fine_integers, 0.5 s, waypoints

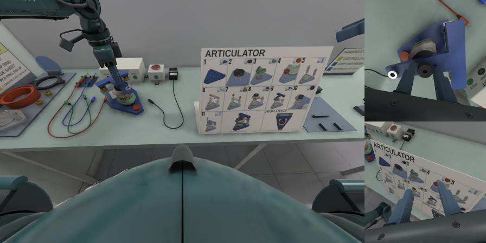R 412 -351 317, 54 46 -71, 64 -77 0, 44. L 515 245 140, 0 0 -100, 92 40 0, 32. Base. Head 0 52. Camera 104 0 402, 62 0 -79, 0 -100 0
41243,-35104,31749,-25202,-9196,-10448,4426,51475,24487,14014,-17244,-26243,-34,3203,0,0,0,13,9083

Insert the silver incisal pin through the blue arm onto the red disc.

41251,-35095,31742,-25203,-9196,-10448,4426,51469,24480,13953,-17252,-26234,-40,2132,5,19,0,12,9078
